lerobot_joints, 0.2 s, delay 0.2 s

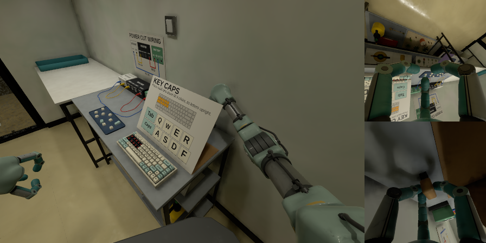R joints 62 26 -28 57 83 -101 -23, 716 -285 39, 40 26 -88, 37 83 41, 16, tips 0 -14 144, 22 13 146, -8 -4 141. L joints 71 71 -62 131 -144 98 114, 482 329 135, 55 -4 -84, 7 100 -1, 25, tips 0 21 133, 18 -10 133, -17 -10 133. Torso joints 266. Base. Camera 109 -24 536, 77 -22 -60, -28 -96 0
{"right_j1.pos": 62.2, "right_j2.pos": 25.7, "right_j3.pos": -28.5, "right_j4.pos": 56.6, "right_j5.pos": 82.9, "right_j6.pos": -101.0, "right_j7.pos": -22.5, "right_grip.pos": 11, "right_thumb_x.pos": 0.0, "right_thumb_y.pos": -13.8, "right_thumb_z.pos": 144.4, "right_index_x.pos": 22.3, "right_index_y.pos": 13.2, "right_index_z.pos": 146.2, "right_middle_x.pos": -7.5, "right_middle_y.pos": -3.8, "right_middle_z.pos": 141.0, "left_j1.pos": 70.8, "left_j2.pos": 71.2, "left_j3.pos": -61.6, "left_j4.pos": 130.7, "left_j5.pos": -144.4, "left_j6.pos": 97.7, "left_j7.pos": 113.9, "left_grip.pos": 17, "left_thumb_x.pos": 0.0, "left_thumb_y.pos": 20.7, "left_thumb_z.pos": 132.5, "left_index_x.pos": 17.6, "left_index_y.pos": -10.3, "left_index_z.pos": 132.5, "left_middle_x.pos": -17.4, "left_middle_y.pos": -10.2, "left_middle_z.pos": 132.6, "t1.pos": 266.1, "forward.pos": 0.0, "left.pos": 0.0, "turn_left.pos": 0.0}

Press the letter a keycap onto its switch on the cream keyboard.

{"right_j1.pos": 62.2, "right_j2.pos": 25.7, "right_j3.pos": -28.5, "right_j4.pos": 56.6, "right_j5.pos": 82.9, "right_j6.pos": -101.0, "right_j7.pos": -22.5, "right_grip.pos": 29, "right_thumb_x.pos": 0.0, "right_thumb_y.pos": -30.5, "right_thumb_z.pos": 145.5, "right_index_x.pos": 33.9, "right_index_y.pos": 20.2, "right_index_z.pos": 146.4, "right_middle_x.pos": -26.1, "right_middle_y.pos": 11.0, "right_middle_z.pos": 144.9, "left_j1.pos": 70.8, "left_j2.pos": 71.2, "left_j3.pos": -61.6, "left_j4.pos": 130.7, "left_j5.pos": -144.4, "left_j6.pos": 97.7, "left_j7.pos": 113.9, "left_grip.pos": 18, "left_thumb_x.pos": 0.0, "left_thumb_y.pos": 20.3, "left_thumb_z.pos": 133.0, "left_index_x.pos": 17.9, "left_index_y.pos": -10.6, "left_index_z.pos": 132.8, "left_middle_x.pos": -17.6, "left_middle_y.pos": -10.6, "left_middle_z.pos": 132.9, "t1.pos": 266.1, "forward.pos": 0.0, "left.pos": 0.0, "turn_left.pos": 0.0}
